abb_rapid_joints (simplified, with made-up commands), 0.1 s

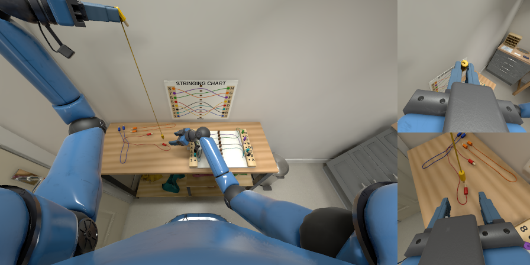R joints -24 19 86 41 -66 -50, 568 147 927, 27 77 -57, 94 -34 -1, 62. L joints 27 68 107 80 -101 -6, 578 228 1505, 57 -80 -21, -81 -58 0, 14. Torso joints 679. Base. Camera 105 0 1597, 60 -1 -80, -1 -100 0
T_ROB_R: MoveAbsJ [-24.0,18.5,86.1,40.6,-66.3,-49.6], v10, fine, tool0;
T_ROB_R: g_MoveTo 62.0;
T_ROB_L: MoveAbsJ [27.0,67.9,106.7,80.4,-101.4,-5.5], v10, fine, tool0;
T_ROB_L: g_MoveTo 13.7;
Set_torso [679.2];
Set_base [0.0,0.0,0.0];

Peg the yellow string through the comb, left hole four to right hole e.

T_ROB_R: MoveAbsJ [-27.4,23.1,77.8,39.6,-61.0,-49.4], v400, fine, tool0;
T_ROB_L: g_MoveTo 0.0;
Set_base [0.1,-0.1,0.0];
